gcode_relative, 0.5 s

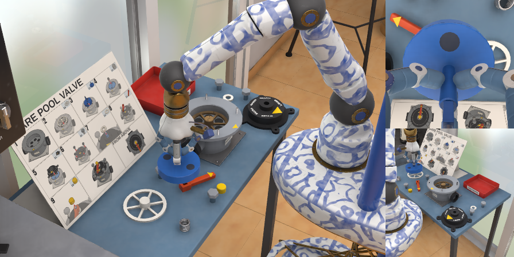R 407 294 143, 0 -1 -100, 51 86 -1, 11, tips 0 -15 132, 11 6 132, -10 6 132. Base. Camera -188 1262 1195, 38 -66 -64, -87 -49 0

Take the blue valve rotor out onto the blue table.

G91 G1 X-18.9 Y114.3 Z-38.7 A0.0 B0.0 C0.0 S0.0
